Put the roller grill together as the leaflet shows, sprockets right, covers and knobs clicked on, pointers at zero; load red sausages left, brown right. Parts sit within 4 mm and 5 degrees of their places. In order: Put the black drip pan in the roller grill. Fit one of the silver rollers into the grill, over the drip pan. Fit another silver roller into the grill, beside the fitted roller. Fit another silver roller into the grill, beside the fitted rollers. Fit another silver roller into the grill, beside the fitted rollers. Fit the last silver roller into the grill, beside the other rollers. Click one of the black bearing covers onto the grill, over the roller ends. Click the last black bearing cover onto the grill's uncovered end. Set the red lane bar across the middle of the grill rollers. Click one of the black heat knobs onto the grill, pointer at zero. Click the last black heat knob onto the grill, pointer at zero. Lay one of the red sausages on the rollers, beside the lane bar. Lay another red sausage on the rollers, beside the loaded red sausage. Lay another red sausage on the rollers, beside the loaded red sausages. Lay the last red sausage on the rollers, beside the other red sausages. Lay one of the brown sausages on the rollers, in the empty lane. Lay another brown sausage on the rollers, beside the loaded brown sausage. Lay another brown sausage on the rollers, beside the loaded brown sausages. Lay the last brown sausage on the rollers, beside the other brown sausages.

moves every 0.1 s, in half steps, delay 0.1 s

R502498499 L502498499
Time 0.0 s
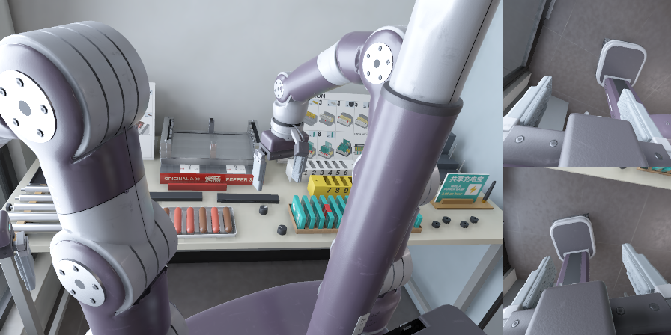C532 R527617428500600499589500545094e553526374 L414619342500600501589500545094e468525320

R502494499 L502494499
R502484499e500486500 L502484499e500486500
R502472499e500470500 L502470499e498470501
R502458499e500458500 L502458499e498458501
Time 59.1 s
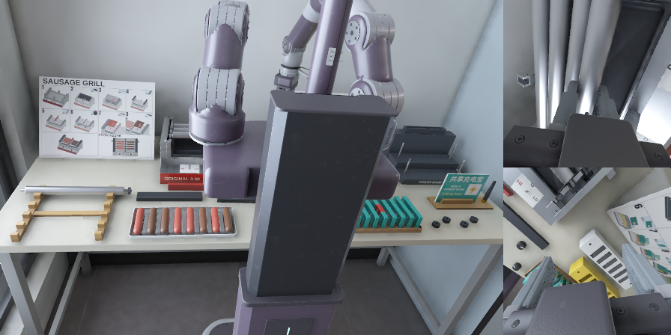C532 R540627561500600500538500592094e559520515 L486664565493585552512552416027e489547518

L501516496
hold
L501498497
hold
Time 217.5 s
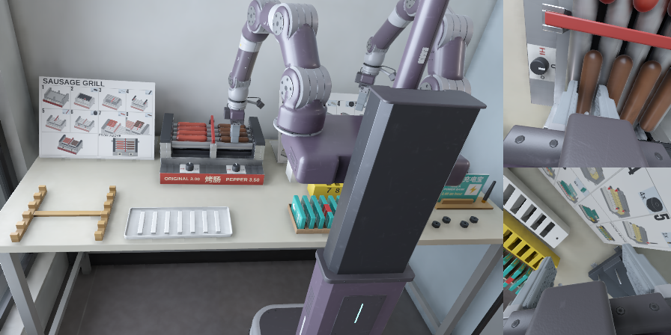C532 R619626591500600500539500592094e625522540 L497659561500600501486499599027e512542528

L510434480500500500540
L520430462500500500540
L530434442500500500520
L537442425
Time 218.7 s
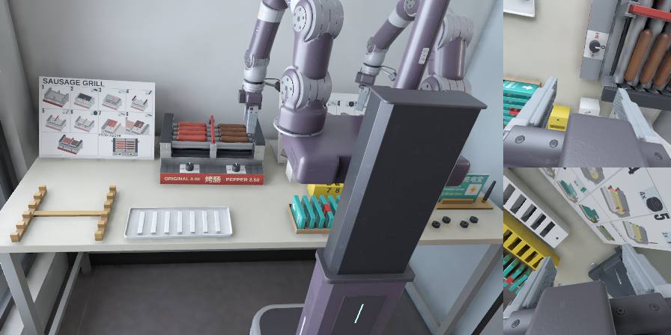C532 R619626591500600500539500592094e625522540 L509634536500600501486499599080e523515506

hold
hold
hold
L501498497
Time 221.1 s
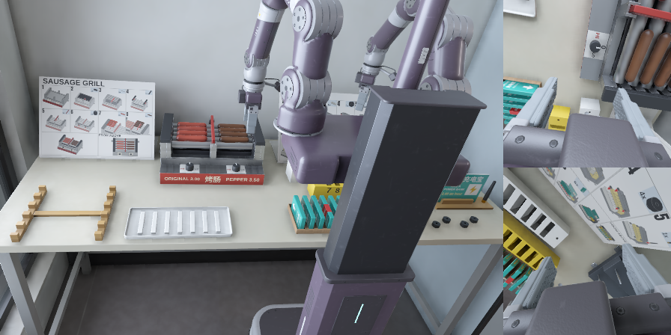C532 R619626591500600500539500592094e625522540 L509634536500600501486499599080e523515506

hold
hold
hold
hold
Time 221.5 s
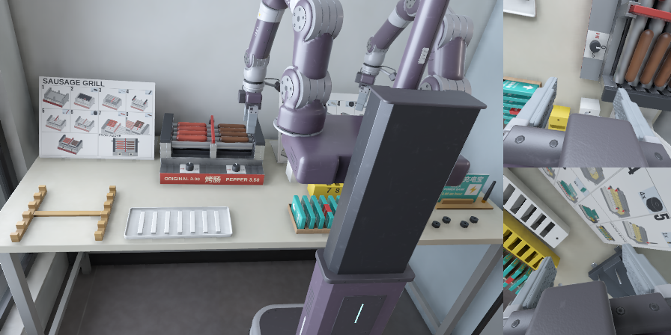C532 R619626591500600500539500592094e625522540 L509634536500600501486499599080e523515506

done
